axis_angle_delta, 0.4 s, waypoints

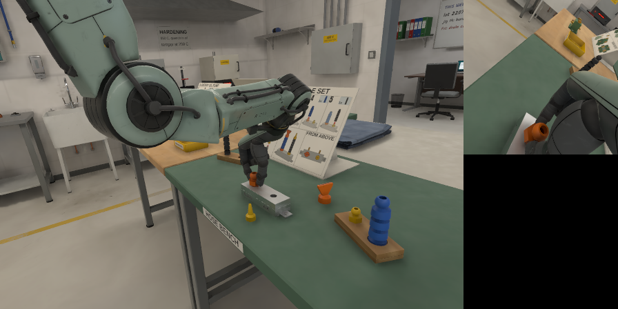R 552 139 900, 0 -1 -100, 17 99 -1, 13, tips 20 33 149, 21 76 150, 8 54 75, -13 51 67. Camera 92 -330 1200, 60 73 -33, 75 -65 -8

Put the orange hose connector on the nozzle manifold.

position: 0.0 -0.1 0.0; rotation: 0.00 0.00 -1.00 26.3; gripper: 0.0; thumb: 0.2 1.9 -0.5; index: 0.3 -1.9 -0.6; middle: 0.0 0.0 0.0; ring: 0.0 0.0 0.0
